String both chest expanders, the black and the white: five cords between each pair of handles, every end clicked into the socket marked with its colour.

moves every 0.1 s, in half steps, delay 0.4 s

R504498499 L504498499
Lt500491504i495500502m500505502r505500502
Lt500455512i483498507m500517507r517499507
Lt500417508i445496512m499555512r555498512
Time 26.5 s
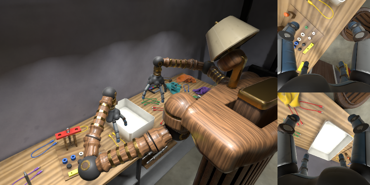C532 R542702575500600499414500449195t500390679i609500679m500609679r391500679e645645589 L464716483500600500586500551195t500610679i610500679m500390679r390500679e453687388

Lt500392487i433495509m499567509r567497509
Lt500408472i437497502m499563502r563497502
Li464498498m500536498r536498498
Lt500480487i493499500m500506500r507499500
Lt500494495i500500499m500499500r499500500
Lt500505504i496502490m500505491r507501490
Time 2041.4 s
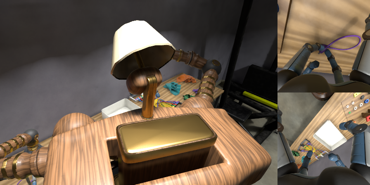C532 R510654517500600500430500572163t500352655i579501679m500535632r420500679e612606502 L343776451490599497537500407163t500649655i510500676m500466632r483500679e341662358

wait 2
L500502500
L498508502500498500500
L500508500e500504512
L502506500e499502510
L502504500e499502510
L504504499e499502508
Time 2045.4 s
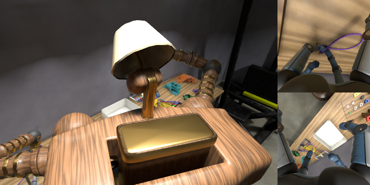C532 R510654516500600500430500572163t500352655i579501679m500535632r420500679e612606502 L342779451486599495534500406163t500649655i509500675m500466632r482500680e341663361

L502514498i492500496
L502514498i493500497r515500492e501506504
L503514495i492500496r515500493e501506506
Le501504504
L501510496
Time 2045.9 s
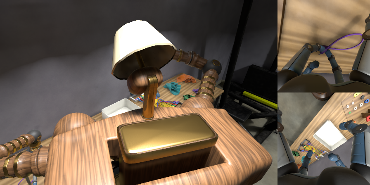C532 R511654516500600500430500572163t500352655i579501679m500535632r420500679e611606502 L342779451486599495534500406163t500649655i508500674m500466632r480500680e341664361

hold
hold
hold
hold
L504500497
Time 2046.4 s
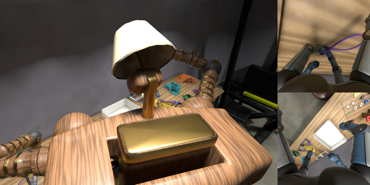C532 R510654517500600500430500572163t500352655i579501679m500535632r420500679e611606502 L342780451486599495534500406163t500649655i504499671m500466632r477500682e341664362

L504494497
L504488497
L504486497
L502490498i492500495r516500492
L502494498
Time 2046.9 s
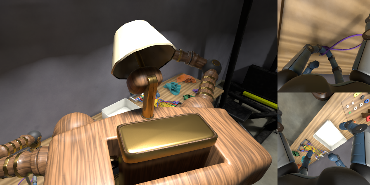C532 R510654517500600500430500572163t500352655i579501679m500535632r420500679e612606502 L342780451486599495534500406163t500649655i503499671m500466632r477500682e341664362

hold
Li491500494
hold
hold
hold
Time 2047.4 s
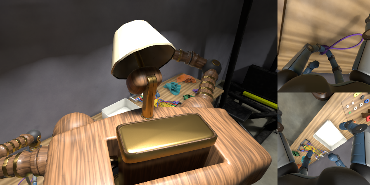C532 R510654517500600500430500572163t500352655i579501679m500535632r420500679e612606502 L342778451487599495534500406163t500649655i506499673m500466632r478500682e341663361

hold
hold
hold
hold
hold
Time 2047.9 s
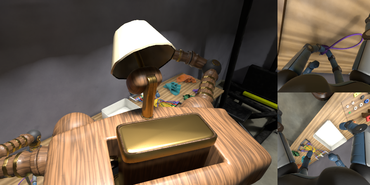C532 R510654517500600500430500572163t500352655i579501679m500535632r420500679e612606502 L342778451487599495534500406163t500649655i506499673m500466632r478500682e341663361

Li485501489r512499496
Lr517499491
hold
Li491501494r520500489
hold
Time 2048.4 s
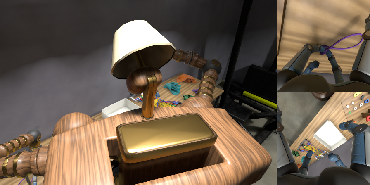C532 R510654517500600500430500572163t500352655i579501679m500535632r420500679e612606502 L342778451487599495534500406163t500649655i506499673m500466632r478501682e341663361

Li492501495
Lr520499490
hold
hold
L501486496502498498500
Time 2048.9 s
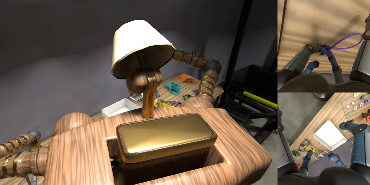C532 R510654517500600500430500572163t500352655i579501679m500535632r420500679e612606502 L342778451487599495534500406163t500649655i502499670m500466632r476501682e341663361

L503470493503496495500
L502454488503494493500
L504444485503492492500e498470474
L504440483503490492500e500470470
L502438486505488491500e502474471
